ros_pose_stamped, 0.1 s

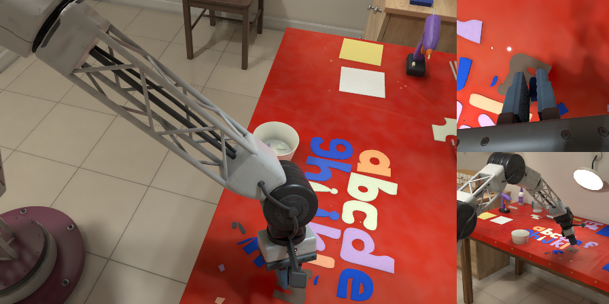R 786 735 815, 39 -10 -91, -24 -97 1, 13. Camera 975 512 1507, -57 29 -76, 46 89 0
pose: {position: {x: 0.7863, y: 0.7354, z: 0.8153}, orientation: {x: 0.971, y: -0.117, z: 0.207, w: 0.028}}
gripper: {position: 0.0127}

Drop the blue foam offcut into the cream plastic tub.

pose: {position: {x: 0.7756, y: 0.7412, z: 0.8204}, orientation: {x: 0.974, y: -0.117, z: 0.193, w: 0.027}}
gripper: {position: 0.0117}
